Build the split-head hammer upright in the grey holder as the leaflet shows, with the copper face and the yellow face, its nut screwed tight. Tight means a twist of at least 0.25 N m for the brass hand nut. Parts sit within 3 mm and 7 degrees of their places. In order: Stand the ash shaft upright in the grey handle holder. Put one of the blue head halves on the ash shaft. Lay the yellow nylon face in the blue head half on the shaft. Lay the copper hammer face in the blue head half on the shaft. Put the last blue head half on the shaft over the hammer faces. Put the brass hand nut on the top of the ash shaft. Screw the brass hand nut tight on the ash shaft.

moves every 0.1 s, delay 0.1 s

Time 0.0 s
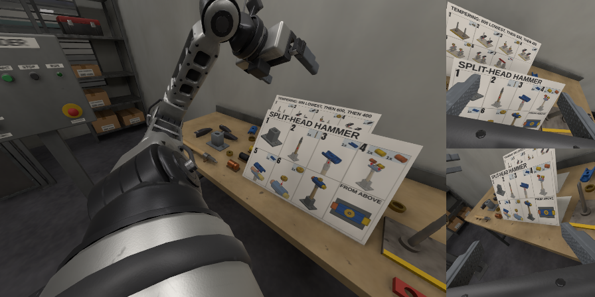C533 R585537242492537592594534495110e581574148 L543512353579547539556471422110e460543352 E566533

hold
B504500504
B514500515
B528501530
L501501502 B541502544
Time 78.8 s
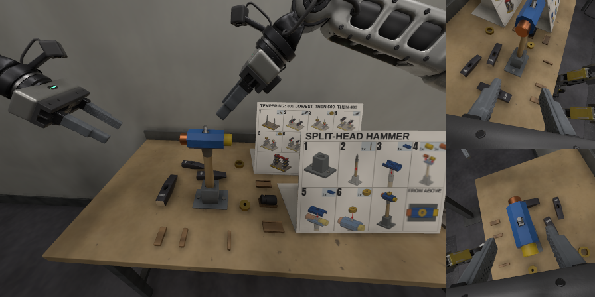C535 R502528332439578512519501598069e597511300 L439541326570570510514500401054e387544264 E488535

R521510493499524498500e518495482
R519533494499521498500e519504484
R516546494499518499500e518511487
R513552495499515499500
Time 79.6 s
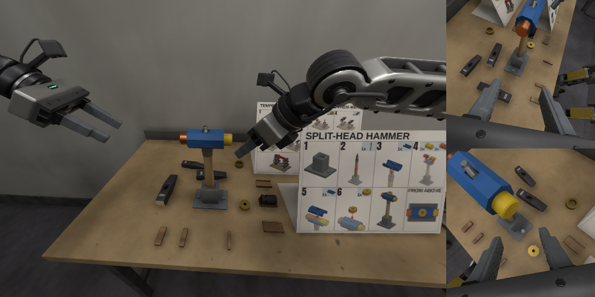C535 R515557328455581537564501577051e610516290 L439541326570570510514500401054e387544264 E488535

R508553497500508499500e502514502
R507553498500507499500
R507552498500507499500
R506550498500506500500
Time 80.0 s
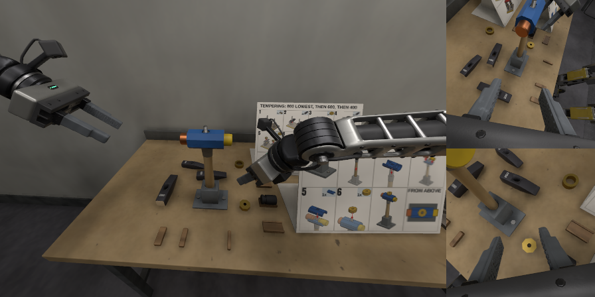C535 R518580327460582542573500569051e611523291 L439541326570570510514500401054e387544264 E488535

R505543497500505500500
R504532498500504499500
R502519499500503500500
R501509499500501500500
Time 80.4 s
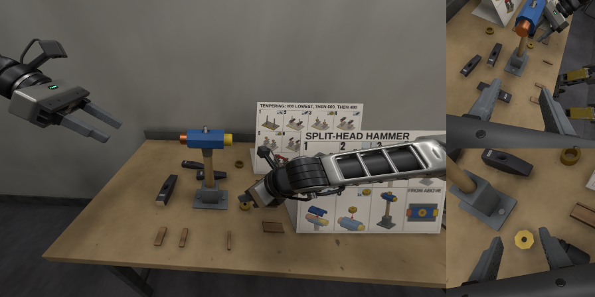C535 R520596326464582545578500563051e610531293 L439541326570570510514500401054e387544264 E488535

hold
hold
R499510502500501500500e496502505
R497521503e491505508
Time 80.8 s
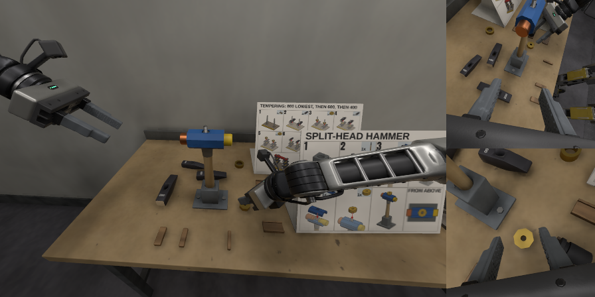C535 R521598326464582545578500563051e609533294 L439541326570570510514500401054e387544264 E488535

R497526503500501500500e491511508
R497524503
R498521502
R499517502
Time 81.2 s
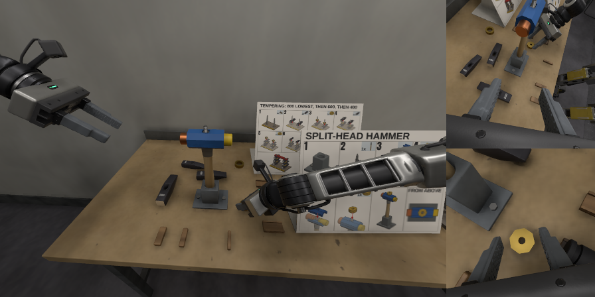C535 R519608327464582545579500562051e606537297 L439541326570570510514500401054e387544264 E488535

R500510501
hold
hold
R500500500500500500460
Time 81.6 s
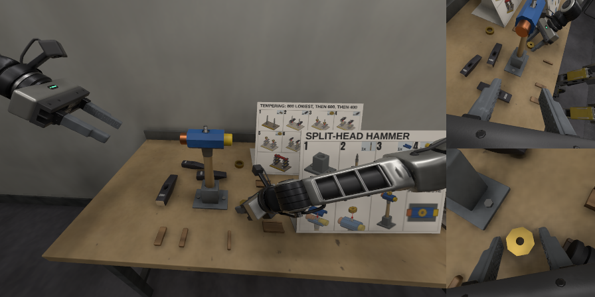C535 R519612327464582545579500562051e605539298 L439541326570570510514500401054e387544264 E488535

R500500500500500500460
R500500500500500500460
R500500500500500500490
R500500500500500500490
R500500500500500500490
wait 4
R500488500
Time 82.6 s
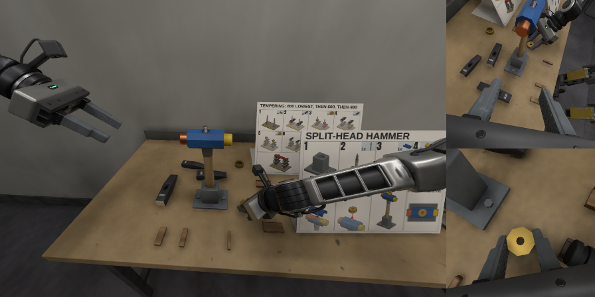C535 R519612327464582545579500562035e605539297 L439541326570570510514500401054e387544264 E488535

R499474500
R498461499e504478498
R497454497499499499500
R493450493498497498500
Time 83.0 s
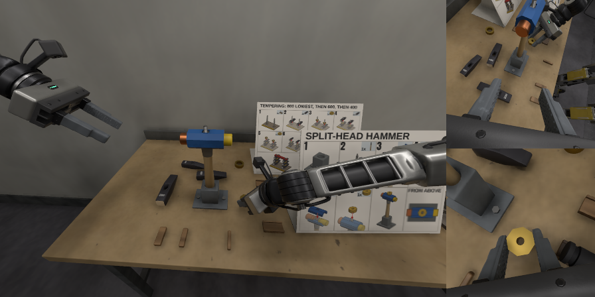C535 R519603327464582545579500562035e606535297 L439541326570570510514500401054e387544264 E488535

R489450489497495497500
R487451487497494497500e491471503
R486451486496494497500e489469503
R486451487496494497500e489470502
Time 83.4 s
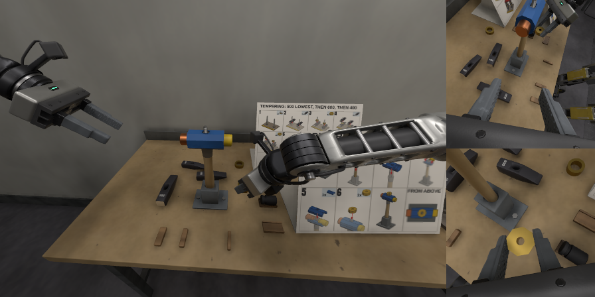C535 R515582323465585540575500566035e605523297 L439541326570570510514500401054e386544264 E488535

R486451488497494497500e488473502
R485451489497494497500e486473502
R483451491497495498500e483473502
R481451495498495498500e481474503
